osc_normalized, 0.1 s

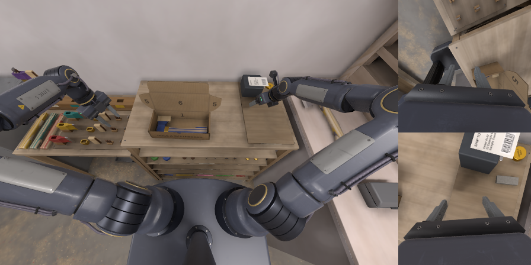R 570 -307 107, 44 15 -89, 33 -94 0, 86. L 414 398 154, -5 -24 -97, 89 -45 7, 47. Base. Head 1 60. Camera 40 2 693, 50 1 -86, 2 -100 0

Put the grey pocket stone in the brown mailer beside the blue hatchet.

[0.103, -0.135, -0.011, 0.006, -0.020, -0.051, -0.56, 0.000, 0.000, 0.000, 0.000, 0.000, 0.000, 0.14, 0.000, 0.000, 0.000, 0.000, 0.000]
